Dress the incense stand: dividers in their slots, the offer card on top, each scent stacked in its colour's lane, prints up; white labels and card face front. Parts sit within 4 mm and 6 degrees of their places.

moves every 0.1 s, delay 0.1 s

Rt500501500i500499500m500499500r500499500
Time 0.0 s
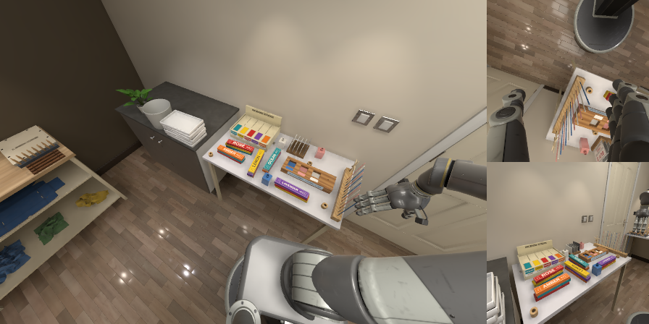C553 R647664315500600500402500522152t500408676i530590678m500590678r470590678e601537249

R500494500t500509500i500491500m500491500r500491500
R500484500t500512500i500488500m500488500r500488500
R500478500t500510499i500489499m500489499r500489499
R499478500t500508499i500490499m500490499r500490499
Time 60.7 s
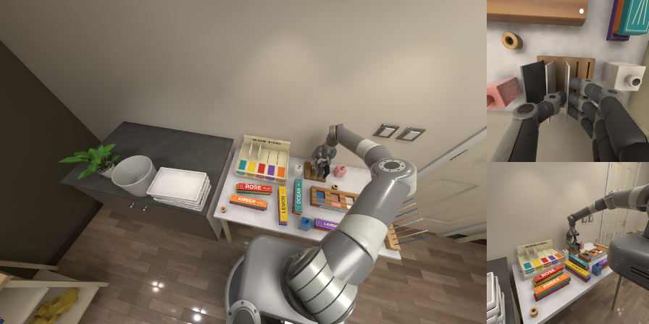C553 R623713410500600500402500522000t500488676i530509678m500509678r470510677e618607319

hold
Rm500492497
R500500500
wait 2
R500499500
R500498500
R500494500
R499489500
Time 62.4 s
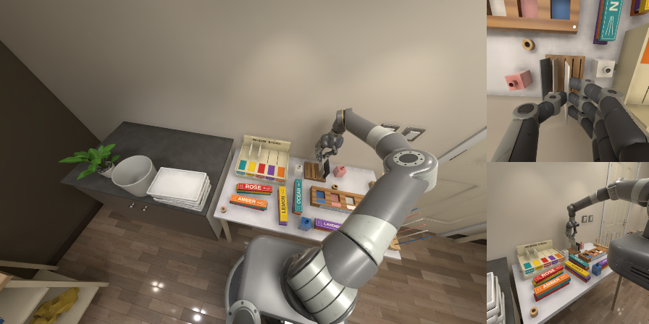C553 R622688411500600500402500522000t500488676i530509678m500509678r470510677e617592316

R501498500
hold
hold
hold
R498500499
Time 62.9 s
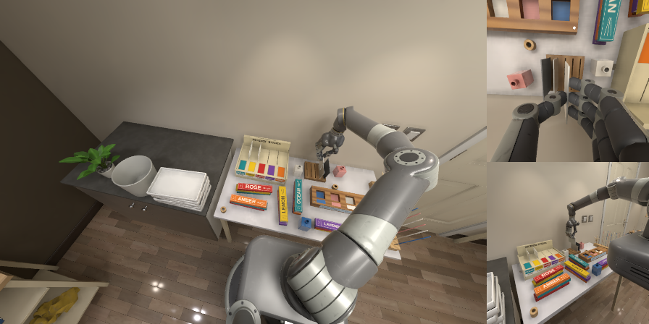C553 R622688411500600500402500522000t500488676i530509678m500509678r470510677e617592316

R495498498
R484494496
R471491494501500501500e502489493
R455489496501500502500e499488495
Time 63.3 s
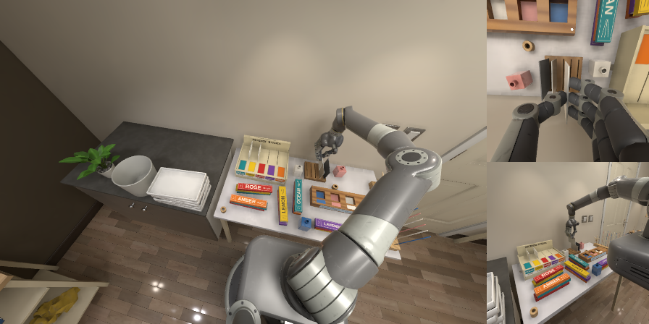C553 R617686409500600500402500522000t500488676i530509678m500509678r470510677e617589314

R443489500501500502500e493488502
R435494507501500502500e487492511
R432497513501500502500m500491496e483498517
R432499516501500502500e479502522
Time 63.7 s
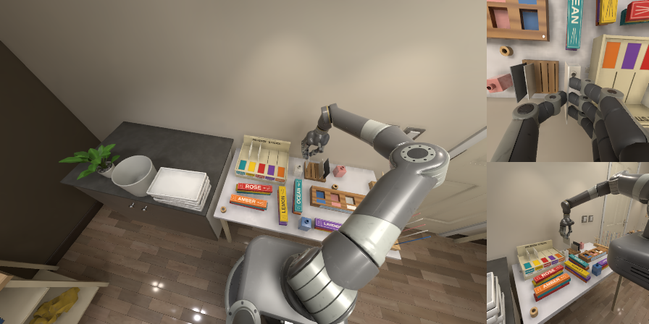C553 R592683411497600502403497522000t500488676i530509678m500509678r470510677e612585318

R433500517501500502500e476504524
R435502520502500503500e474507526
R438505523502500503500e471511527
R445511526e469518527
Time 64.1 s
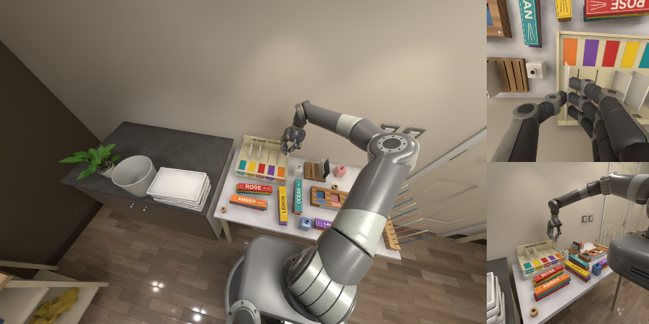C553 R565683418495600504403494522000t500488676i530509678m500509678r470510677e603587326

R455516527502500502500
R471519521
R486518513
R496514506
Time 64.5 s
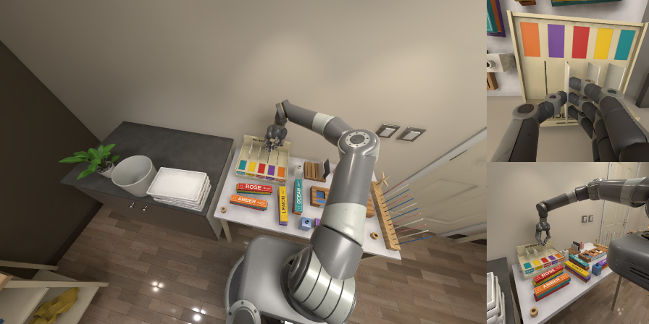C553 R545690429492600505403491522000t500488676i530509678m500509678r470510677e589596338

R499509502
hold
R501500500
R501500500
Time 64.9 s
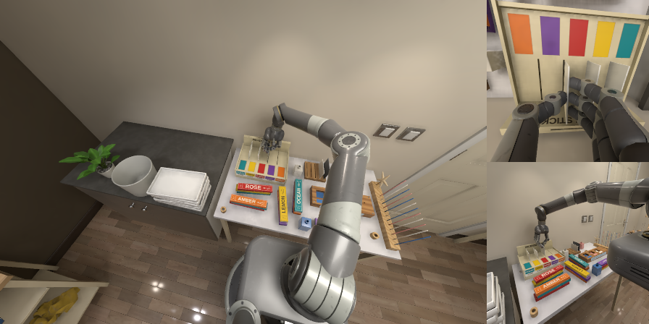C553 R544694430492599506403491522000t500488676i530509678m500509678r470510677e588598339

hold
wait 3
R501499500
hold
hold
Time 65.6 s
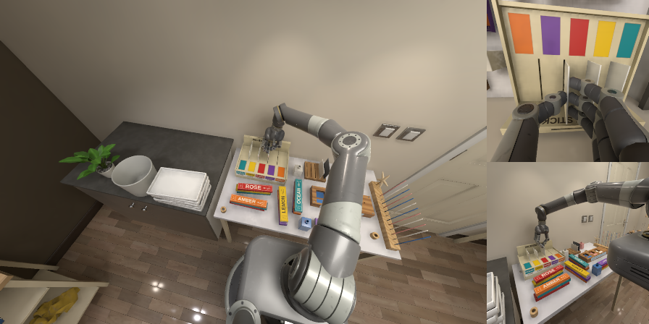C553 R544694430492599506403491522000t500488676i530509678m500509678r470510677e588598339

hold
R501501499
R502501499
R501502499
R500503499
R500505500500501500500
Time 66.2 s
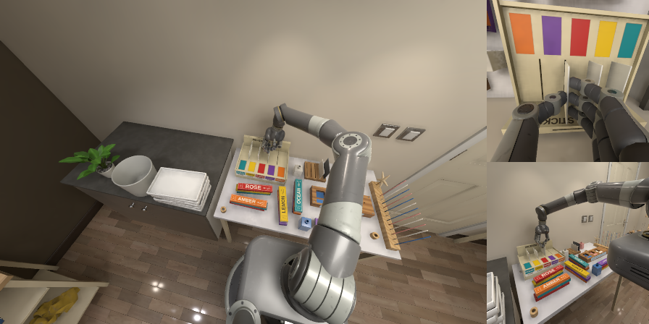C553 R544694430492599506403491522000t500488676i530509678m500509678r470510677e589598339

R501506500
R500505499
R500503498
R500501497
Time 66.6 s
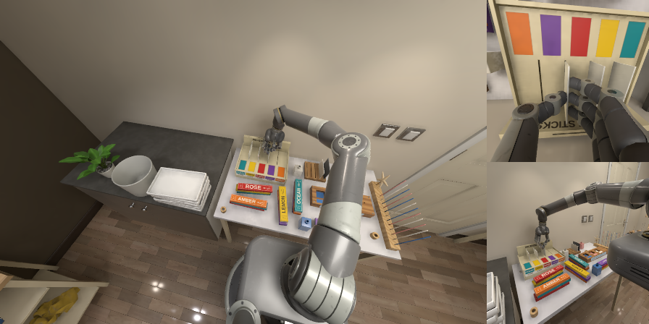C553 R544697430492599506403491523000t500488676i530509678m500509678r470510677e589599339

R500501498
R500502500498500501500
R500504502496500501500
R500503502
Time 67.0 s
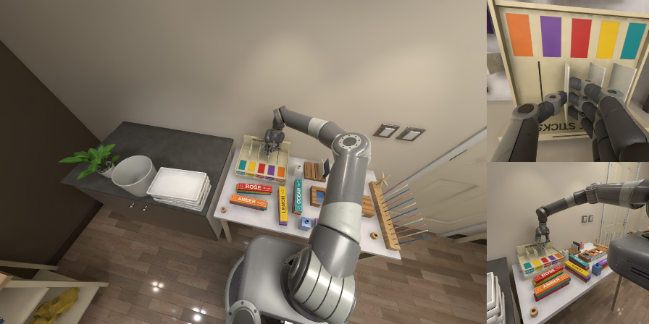C553 R545697429491600505403490523000t500488676i530509678m500509678r470510677e588600340

hold
Rt500511496m500490496r500496499
hold
R500500500
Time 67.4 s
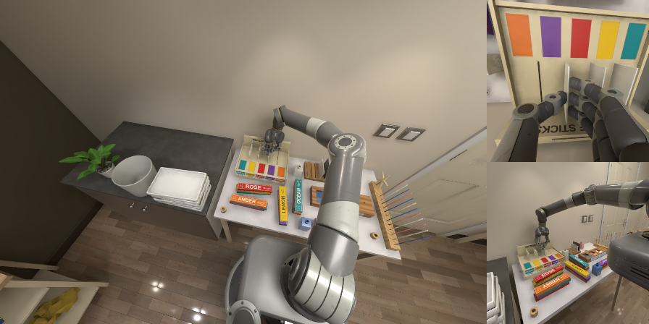C553 R545698430491600503403491523000t500488676i530509678m500509678r470510677e587601340

R500503501499500500500
R500505501
R500505501499500501500
R500503500t500508497i500496499m500492497r500497499
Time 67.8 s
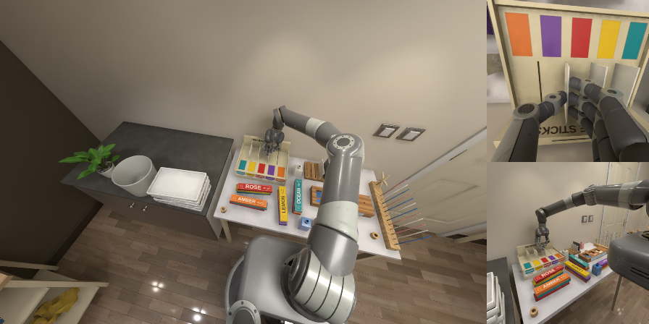C553 R545699430491600502403491523000t500488676i530509678m500509678r470510678e586602341

R500501500t500503499i500499500m500497499r500499500
Rt500499500i500501500m500501500r500501500
Rt500498500i500502500m500502500r500502500
Rt500497500i500503500m500503500r500503500
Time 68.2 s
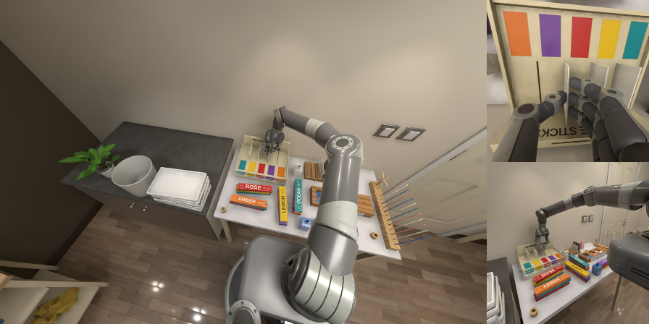C553 R545700430490600502403490523001t500486677i530510678m500510679r470511678e586603341

Rt500496500i500504500m500504500r500504500
Rt500495500i500505500m500505500r500504500
hold
Rt500498500
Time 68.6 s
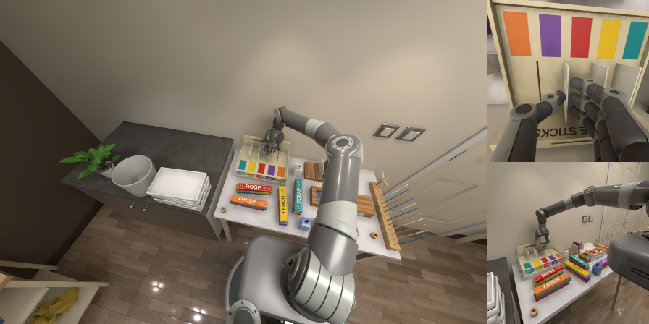C553 R545700430490600502403490523009t500482677i530514678m500515679r470515678e586603341

Rr500501500
Rt500500499
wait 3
R500499500m500500499
R501497500
R503490499500500499500
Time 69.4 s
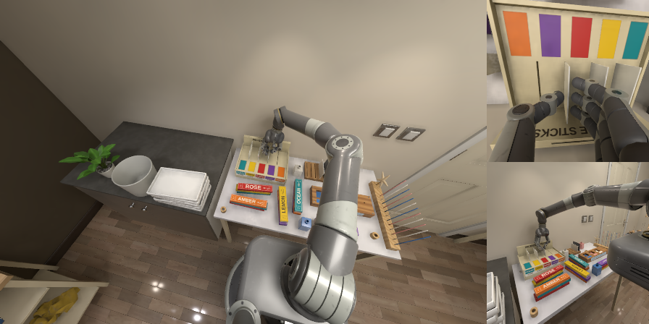C553 R545700430490600502403490523012t500481676i530516679m500516678r470516678e586602341

R508483497
R520481494500500499500e512488493
R534484491499500498500e518488488
R547491488499500497500e522490486
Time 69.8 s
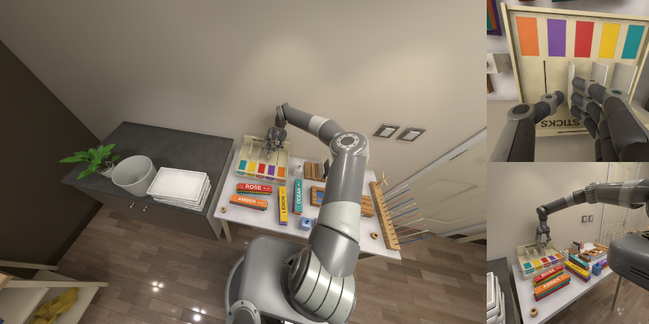C553 R551693428492600502403492523012t500481676i530516679m500516678r470516678e591597337

R555496486499500496500e524491484
R559500485498499495500e522492483
R559500485498499495500e520493484
R559500485499500495500e521494483
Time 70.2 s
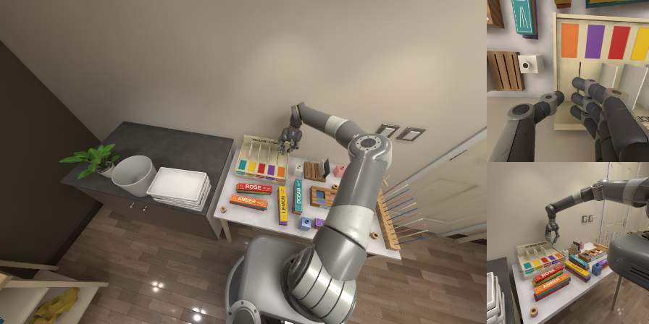C553 R576691422499600500403499522012t500481676i530516679m500516678r470516678e601593330

R559500485499500495500e520496483
R559500485499500495500
R559500485499500496500
R559500485498500495500
